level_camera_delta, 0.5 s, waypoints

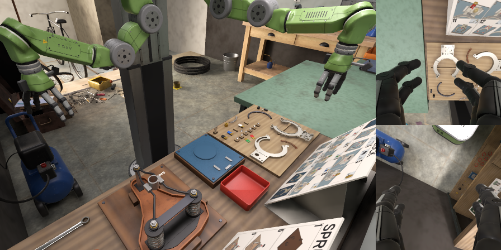R -482 393 626, 0 100 1, 95 0 -30, 126, tips 18 -74 147, 18 74 147, -18 74 147, -18 -74 147. L 530 352 718, 1 100 1, -74 1 -67, 61, tips 18 39 146, 18 -39 147, -18 -39 147, -18 39 147. Base. Camera 1365, 1 58 82, 100 -1 0

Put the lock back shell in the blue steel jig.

R501499501500500500500 L501501501500500500501t500500500i500500499m500500499r500500499 B508453512
